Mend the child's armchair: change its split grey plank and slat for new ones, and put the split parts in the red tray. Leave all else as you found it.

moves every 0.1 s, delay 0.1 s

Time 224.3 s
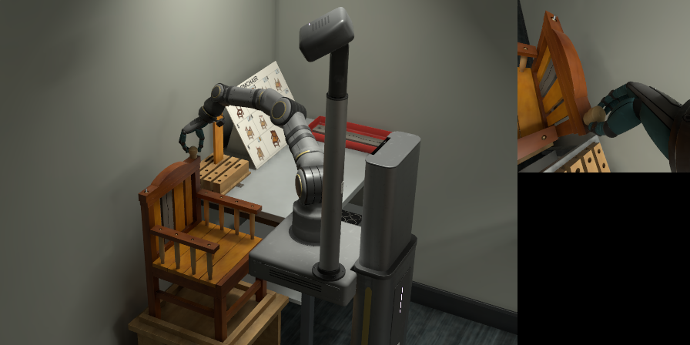C529 R445822873500600501400500503026t513518605i518558606m504555605e523763817

R502502499500564500500i500502500m500503500
R502500500501565501500i500502500
R501498501501565501500
R500496501502566500500
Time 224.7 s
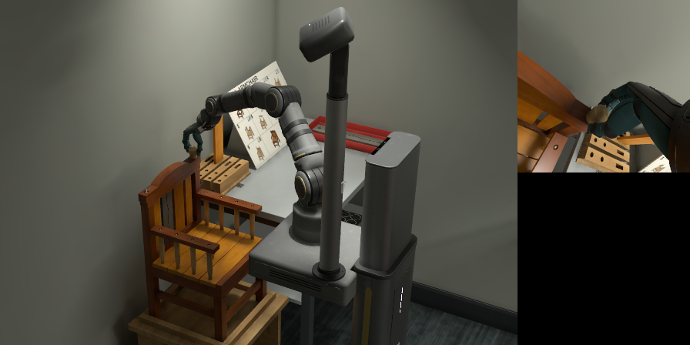C529 R446823872501600499430501571031t513516605i518561606m504559605e515748802

R499495501502566500500
R499496500502566499500m500501500
R499497500502561499500t500501500
R498499499501555499500m500501500
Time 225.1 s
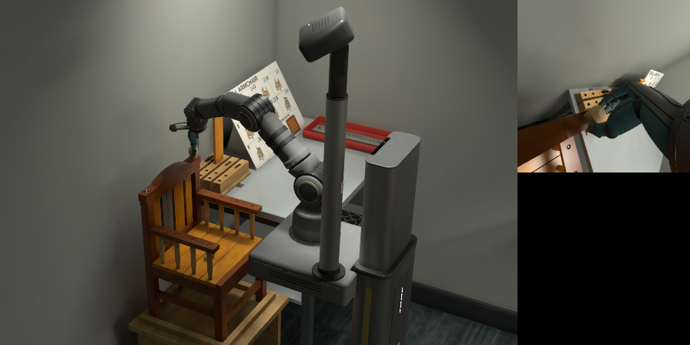C529 R446822872499600500503500600032t513516605i518561606m504559605e497753788

R498500499501547499500t500502500m500501500
R499501498501531499500
hold
Rt500503499
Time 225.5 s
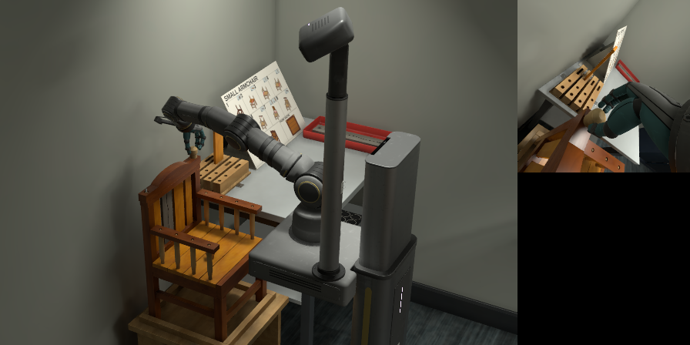C529 R446822872499600501558499582032t513516605i518561606m504560605e489770793

hold
hold
hold
Rt500501500i500498500
R500499500499499500500t500499500i500494500m500495500
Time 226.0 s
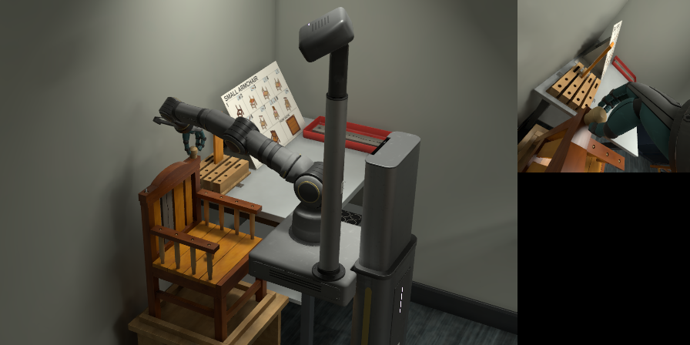C529 R446822872500600501560499580031t513518604i518561606m504560605e488772794

R500499499499498500500i500493500
R500499499500496500500i500493499m500495500
R500499499500495500500i500498499m500495500
R500500500500491500500m500495500
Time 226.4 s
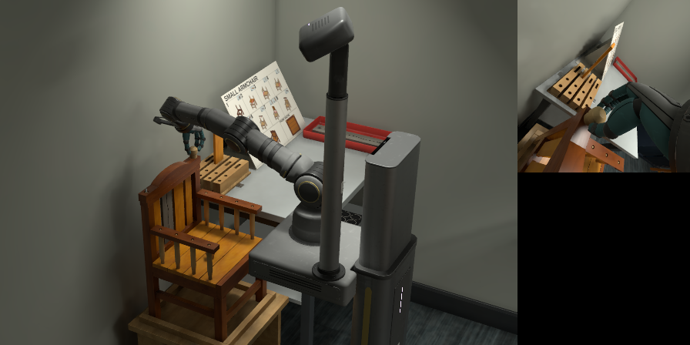C529 R446822872500600501558499582027t513517604i518557606m504556605e489771793

R499499500500486500500m500495500
R499499500500470500500t500503500i500496499m500499499
R499499500500454500500t500508499i500493499m500499499
R500500500499442500500t501512498i499491498m500497498e533450493
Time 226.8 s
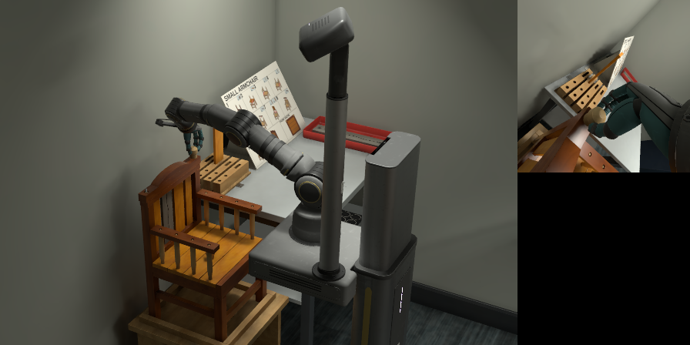C529 R446822872500600501537499593025t513517604i518556605m503553606e490764790

R500501500499438500500t501510498i499492498
R500501500499438500500t500510498i499491498
R500501499500438500500
R500501499500438500500
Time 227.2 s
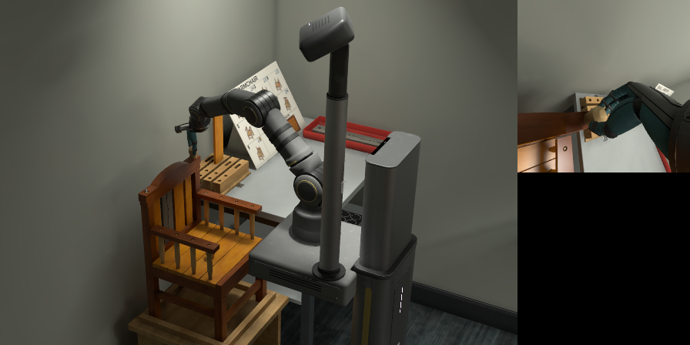C529 R446822872500600500464500593023t514520604i518556606m503553605e502749791

R500501499500438500500i500490497
R500501500499438500500
R500500501498438501500
R500499501498440501500
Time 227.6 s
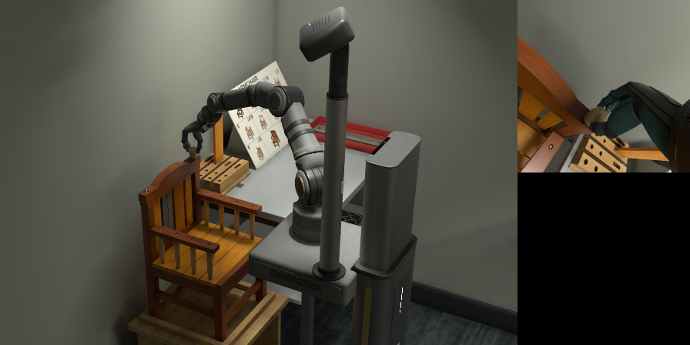C529 R445822872502600502410501544023t512520604i518556605m503554605e520750806

R500499501498443501500
R501500501499458501500
R502500500499477501500
R502500500
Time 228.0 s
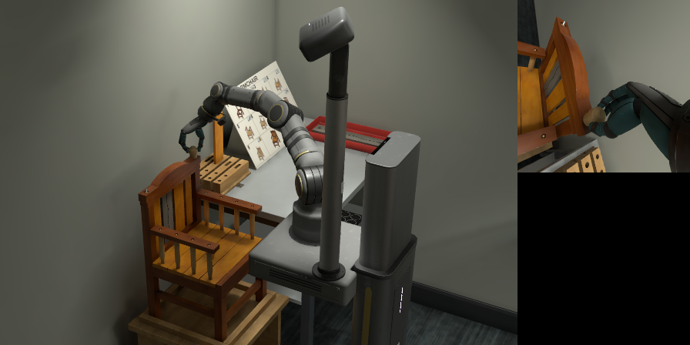C529 R445822872500600501402500482023t513519604i518555605m503553605e520769819

hold
hold
R502500501500502500500t500509498i499493498m500498499
R502500501500507500500t500504499i500497499m500499499
R501500501500524499500t500499500i500501500m500501500
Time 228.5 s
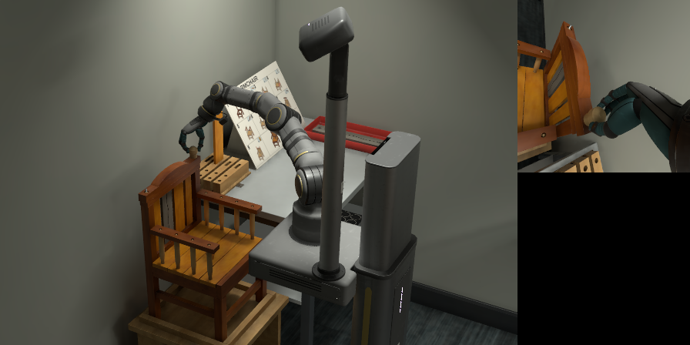C529 R445822872499600501402500480023t513519604i518555605m503553605e519771819

R501500500500542499500
R502500500500556500500t500498500i500501500m500502500
R502501499500562500500t501498500i500502500m500502500
R502501499500565500500m500502500
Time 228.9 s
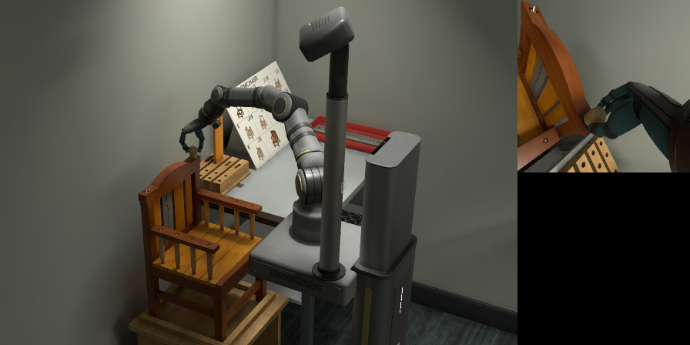C529 R445822872501600501402501520026t513517604i518557605m503555605e524758814

R502500500501566501500m500501500
R502498500501566501500t500501500
R501496501502566501500
R500495501502566500500
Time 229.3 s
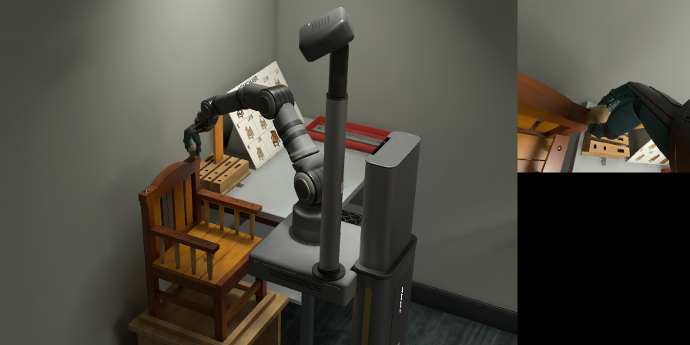C529 R446823872500600499445501584030t513516604i519560606m503558605e510747797

R499496501503566499500
R499497500502561499500
R499499499502555499500i500501500m500503500
R499499499501547499500
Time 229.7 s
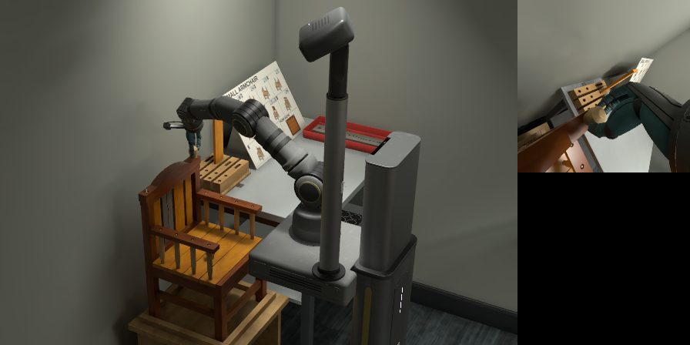C529 R446822872500600500521500598029t513517604i518559605m503557605e493757788

R499500498501531499500t500501500
R500501499
R501500499500504500500
Ri499500500
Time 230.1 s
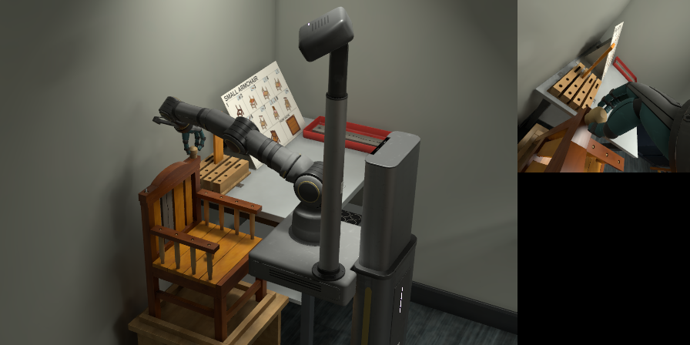C529 R446822872500600501560499580030t513517604i518560605m503560605e488772794

hold
Rt499503500i499496500m501497500
R500500500500499500500t499505500i500495500m501495500
R500500500500497500500i500494500m500495500
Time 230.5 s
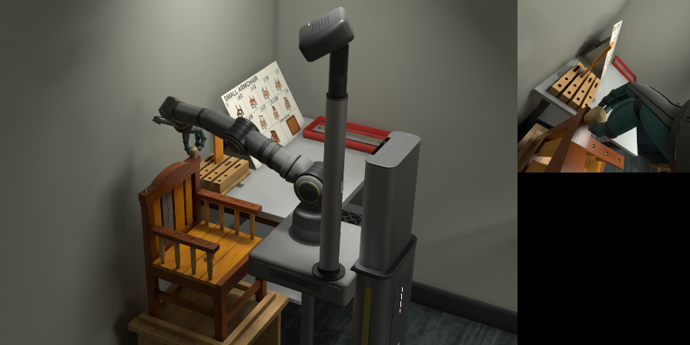C529 R446822872500600501560499580028t513519604i517559606m503559605e488772794

R500500500500496500500t500499500i500499500m500495500
R500500500500494500500t500501500i500498500m500499500
R500500500500492500500t500506499i500495499m500499499
R500500500500485500500t501511498i500492498m500499499
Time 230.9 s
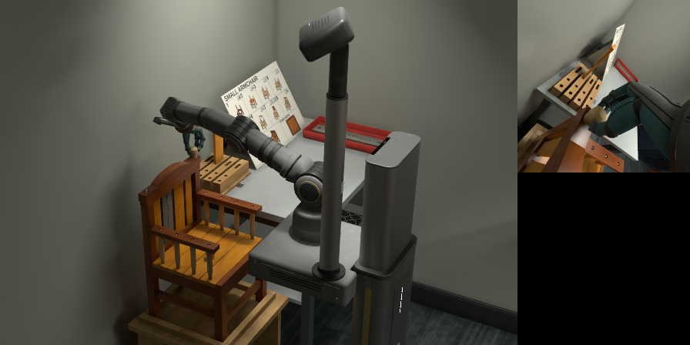C529 R446822872500600501556499583026t513519605i518558606m504555606e488770793

R500500501500469500500t501510498i500493498e513462485
R501499501500452500500i500492498m500497499
R501500501499441500500
R501500500499438500500t500511497
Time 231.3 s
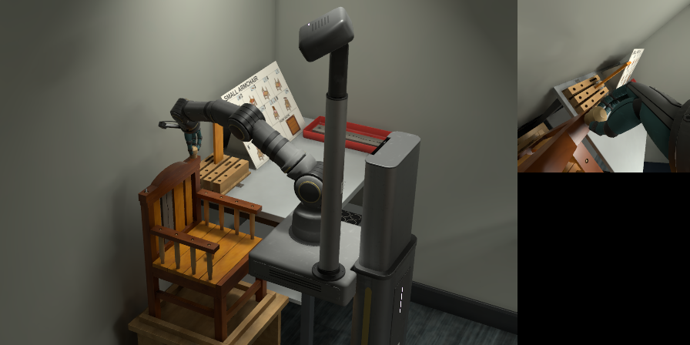C529 R446822872500600501518499598024t513520605i518557606m503555605e492758788

R500501500499438500500t500512497i499491497
R500501500500438500500t499512497i499490497
R500501501500438500500m500497499
R499501501500438500500
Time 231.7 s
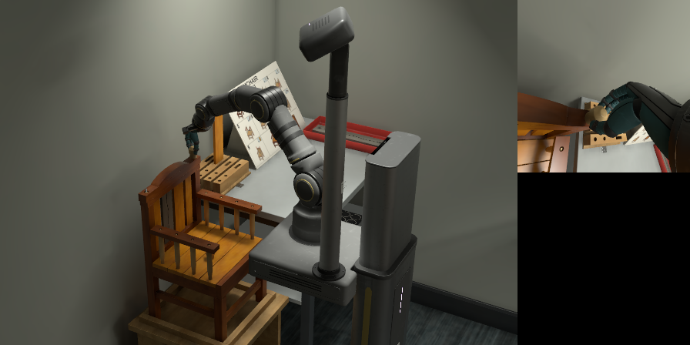C529 R446822872501600501445500584023t513521604i518558605m503555605e507747794

R499500501499438500500m501496499
R499499501498439501500
R499499502498441501500
R500499502498444501500
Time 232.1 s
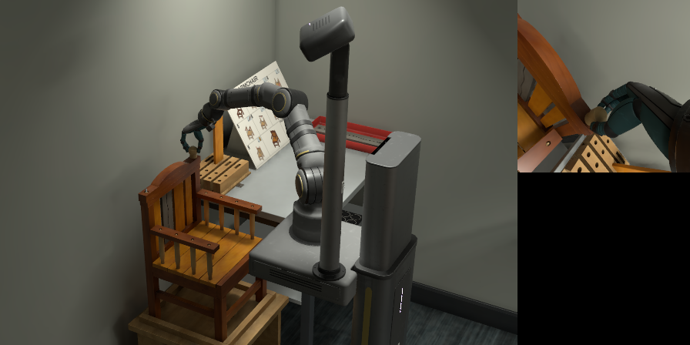C529 R445822872502600502403501524023t512520604i518556605m504555605e523754811

R501499501498460501500
R501500501499479501500
hold
R502500501499499500500
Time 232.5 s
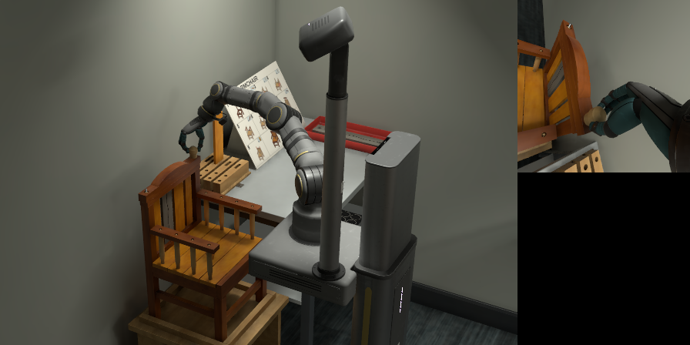C529 R445822872500600501402500480023t513519604i518556605m504554605e519771819

R501500501
hold
hold
R501500500500502500500t500511497i500493498m500498499
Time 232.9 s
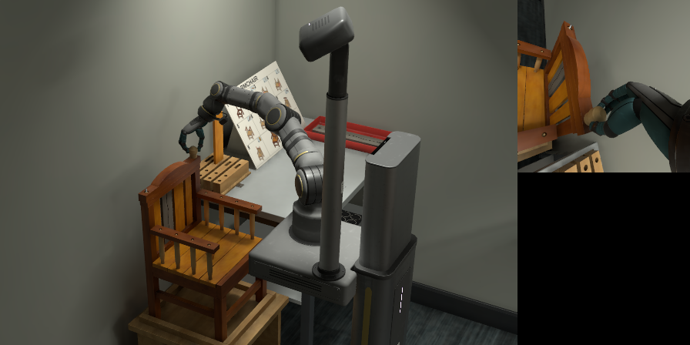C529 R445822872500600500402500479023t513520604i518556605m504554605e518772819

R501500500500507500500t500505499i500497499m500499500
R501499500500524500500t500499500i500501500m500501500
R501499500500541500500t500498500m500501500
R501500500500556500500t500498500i500502500m500502500
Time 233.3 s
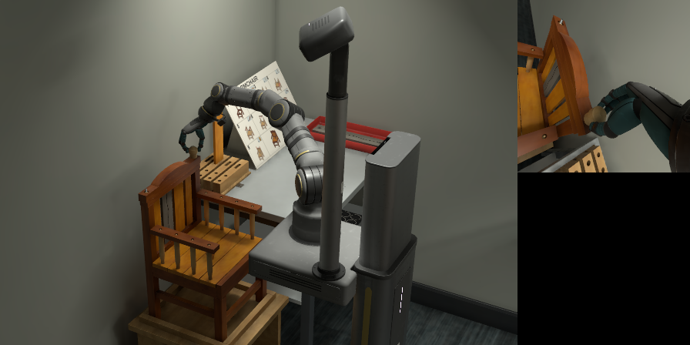C529 R445822872500600500400500496025t512519604i518558605m504555605e521768819

R502501499500562500500t501498500i500502500m500502500
R501501499501564500500m500502500
R501500499501565500500
R500498500501565501500t500501500
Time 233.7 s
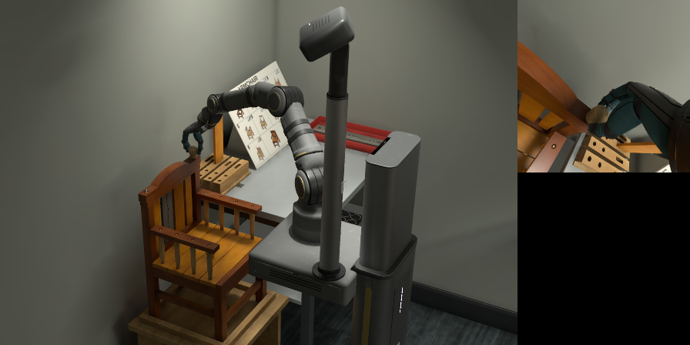C529 R446823872501600499423501564030t513517604i518560605m504558605e520750806

R500496500502566501500t500501500i499500500
R500495501502566500500
R499496500503565499500
R498497500502561499500m500502500
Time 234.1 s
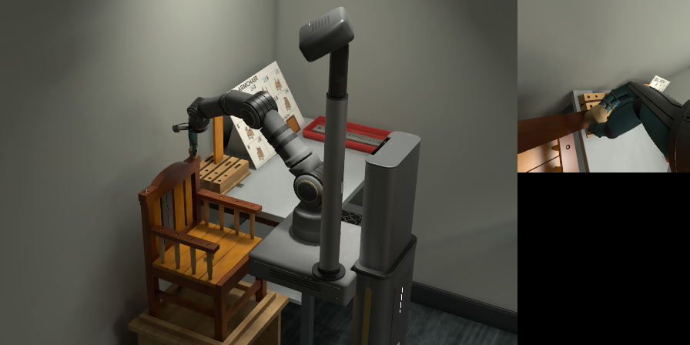C529 R446822872499600499493501600030t513518604i517560605m504558605e501750790

R498499499502555499500
R498499499501547499500
R499501498500531499500
hold
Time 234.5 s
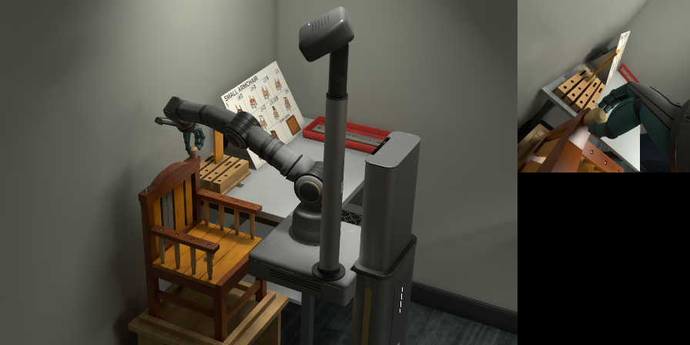C529 R446821872499600501555499584031t513517604i517560605m504560605e489766791

hold
R500499499500500499500
hold
hold
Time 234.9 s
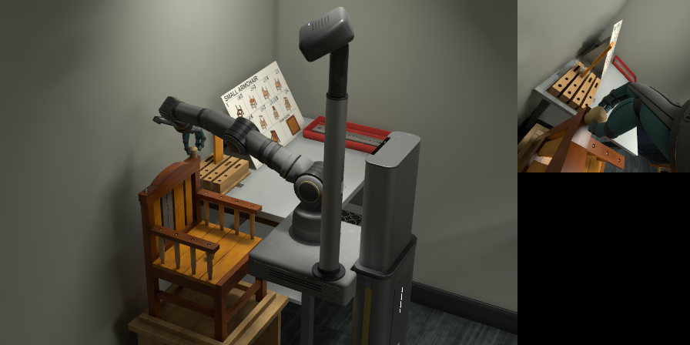C529 R446822872500600501561499580031t513517604i517560605m504560605e488772794

R500500500500499500500t500503500i500496500m500497500
R500500500500498500500t500505500i500495500m500495500
R500499500500496500500t500505500i500495500
R501499500500495500500t500499500i501500500m500495500
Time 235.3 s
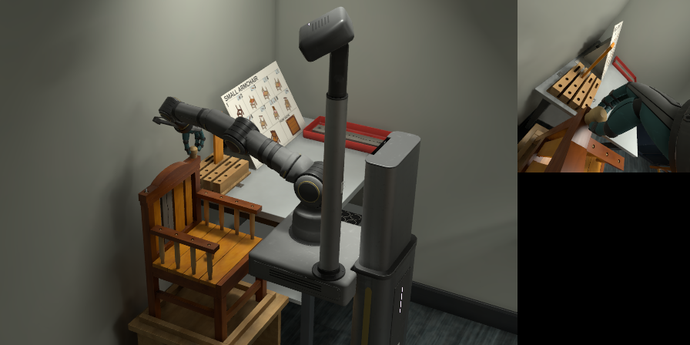C529 R446822872500600501559499580026t513519605i517558606m504557605e488772794

R501499500500491500500t500502500i500498500m500499500
R501500500500486500500t500506498i500495498m500499499
R500500501500470500500t500512498i500492498m500499499
R500500501500454500500t500510498i500493498
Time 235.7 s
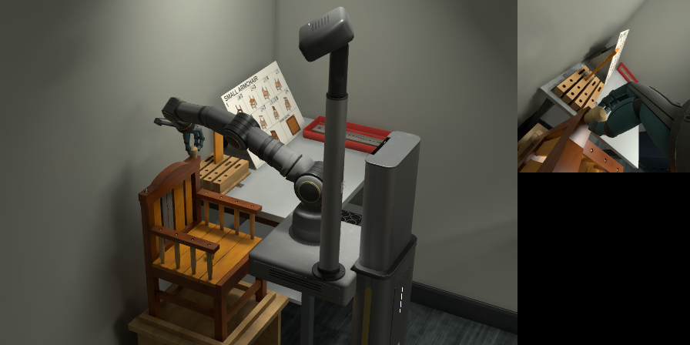C529 R446822872501600501548499587025t513520604i518557605m504556605e489767791

R501499501499443500500i500494499
R501500500499439500500t501510498m500498500e542458508
R501501501499438500500t501511497i500492498m500498499
R500501500500438500500t500512497m500497499
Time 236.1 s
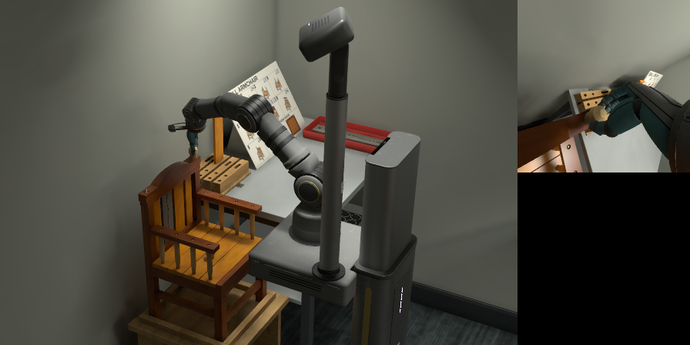C529 R446822872501600500483500599024t514521604i518558606m504556605e498751788

R500501501500438500500i499490498
R499500501499438500500
R499500501499437500500t500510498
R499499501498438501500
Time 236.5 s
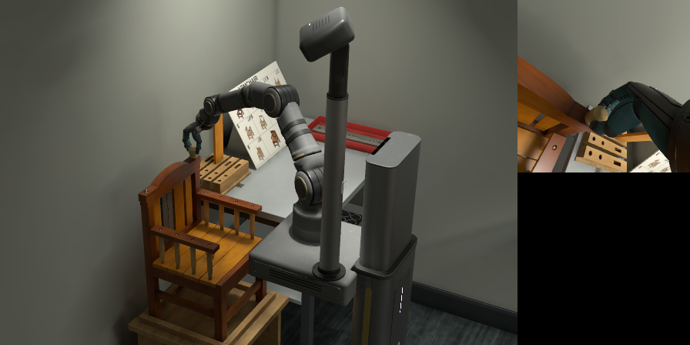C529 R446822872502600501420501560023t513521604i517558606m503556605e516748802

R499499501498440502500
R499499502498444502500
R501499501499458501500
R501500501t501513497i500493498
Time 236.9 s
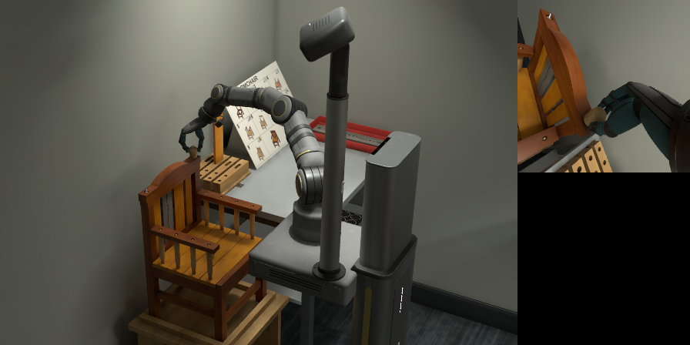C529 R445822872500600501400500492024t513519605i517556606m503554605e523764817

R502500501499493500500
R501500501
R501500501499500500500t499510498i500494498m500499500
Rt499508498m500499500
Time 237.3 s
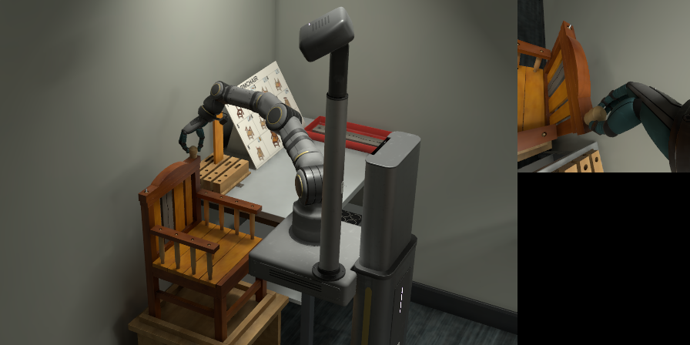C529 R445822872500600501402500480023t514520605i517557606m504555605e519771819

Ri500494498
R500500500500501500500t499503500i500497500m500499500
R500500500500504500500t500499500i500500501m500500499
R500499500500518500500t500499500i500501500m500501500
R500500500500538500500t500498500i500502500m500502500
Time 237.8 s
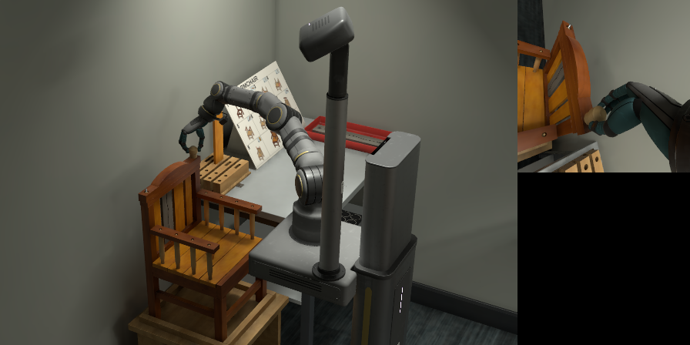C529 R445822872500600501402500481025t514519605i518558606m503555605e519771819

R501500499500554500500i500502499m500503500
R502501498500562500500t500498500i500503500m500503500
R502501499501564500500
R501500500501565500500t500500499m500502500
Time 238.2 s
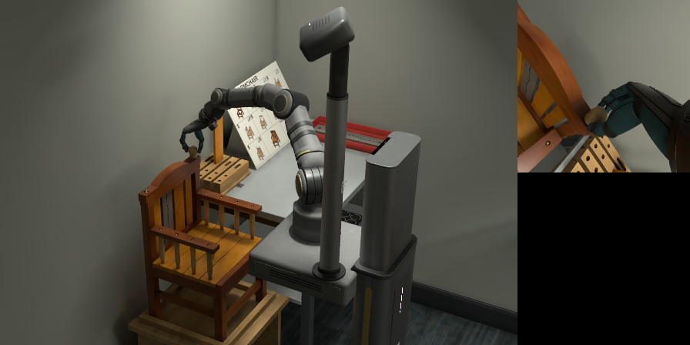C529 R446822872501600500406501535029t514517605i518560606m503558605e523754811

R500498500501565501500t500501500
R500496501501566501500
R500495501502566500500
R499496501503566499500i500499500
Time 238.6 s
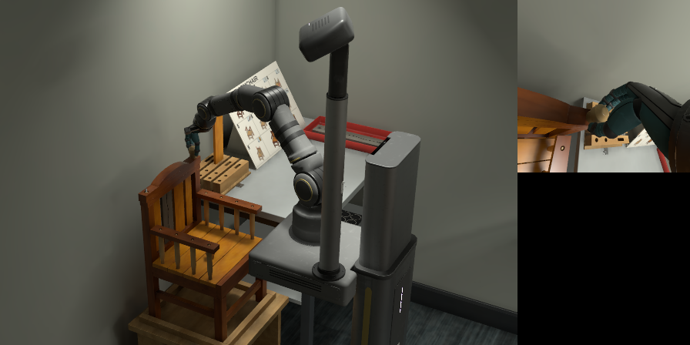C529 R446823872500600498459501591031t514517605i518562606m503560605e506747794

R498497499503562499500t499500500
R498498499502556499500
R498499499501549499500t499501500
R499500499500534499500
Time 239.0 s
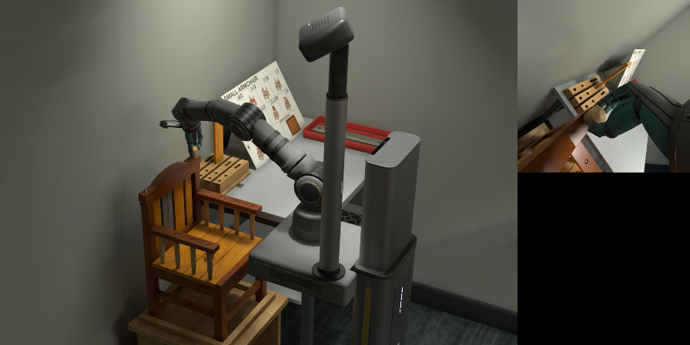C529 R446821872499600501534500594031t513517605i518561606m503560605e491760789

hold
R500501498500505499500t500501499
hold
R500500499
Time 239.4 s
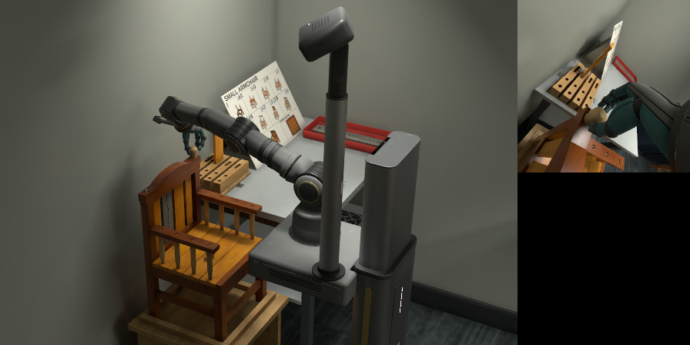C529 R446822872500600501560499580030t512518605i518561606m503560605e488772794

Rt500502500i500496499m500499500
R501499500500499500500t500504500i500493499m500496500
R500499500500498500500i500494500
R500499500500497500500t500499500i500501500m500496500
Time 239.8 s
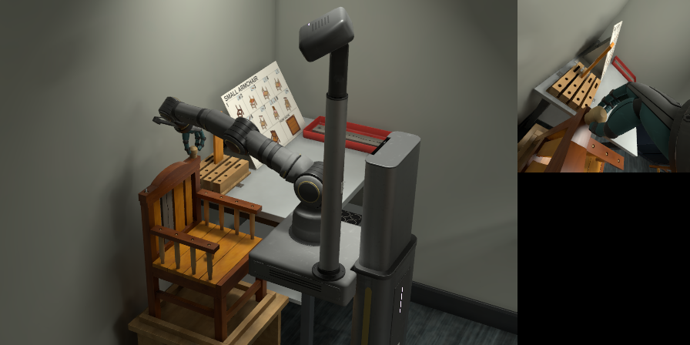C529 R446822872501600501560499580027t513519604i518558605m503559605e488772794

R500500500500495500500i500501499m500496500
R500500500500492500500i500500499m500498500
R500500500500487500500t500505500i500494500m500500499
R500499501500472500500t501508499i500492499m500500499
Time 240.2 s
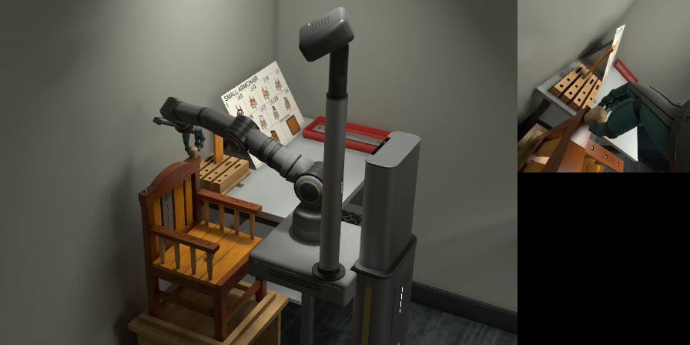C529 R446822872501600501555499583027t512518604i518559605m503555605e489769792

R501499501499455500500t501506499i500493499
R501500501499443500500t500507499m500498500
R501500500499439500500t500508498i499494498
R501501500500438500500t499509498i499493498
